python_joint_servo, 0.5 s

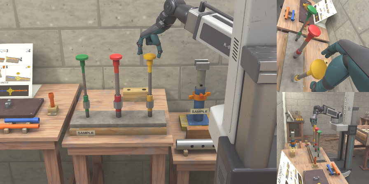R joints -38 104 38 12 -70 -19, 492 408 1122, -1 -1 -100, 55 83 -1, 78, tips 15 1 122, 24 93 122, 6 94 123, -8 31 77, -18 32 68. Torso joints 695. Base. Camera -830 449 1566, 90 1 -43, 0 -100 -2
arm.servo_j([-0.660, 1.823, 0.038, 0.205, -1.222, -0.331])
arm.gripper.move(0.078)
arm.move_thumb(0.015, 0.001, 0.122)
arm.move_index(0.024, 0.093, 0.122)
arm.move_middle(0.006, 0.094, 0.123)
arm.move_ring(-0.008, 0.031, 0.077)
arm.move_little(-0.018, 0.032, 0.068)
torso.move(0.695)
base.move(0.000, 0.000, 0.000)

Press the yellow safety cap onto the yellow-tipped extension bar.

arm.servo_j([-0.671, 1.964, 0.043, 0.154, -1.347, -0.239])
arm.gripper.move(0.080)
arm.move_thumb(0.015, -0.001, 0.122)
arm.move_index(0.024, 0.094, 0.122)
arm.move_middle(0.006, 0.095, 0.123)
arm.move_ring(-0.008, 0.031, 0.078)
arm.move_little(-0.018, 0.033, 0.071)
